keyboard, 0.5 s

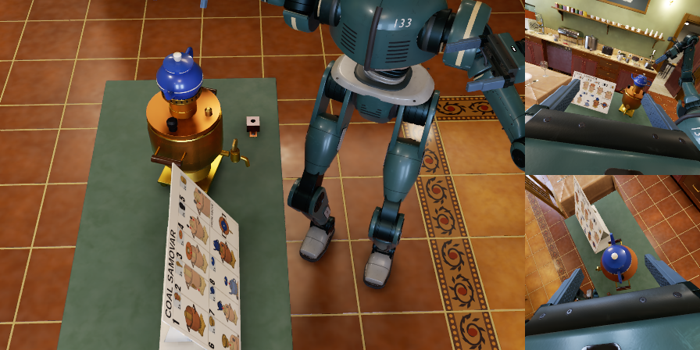R -192 900 1294, -15 83 -54, -97 0 26, 109. L 415 905 1062, -98 7 -18, -18 -3 98, 110. Base. Camera 1462, 0 76 65, 100 0 0

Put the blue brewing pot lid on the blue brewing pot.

esc
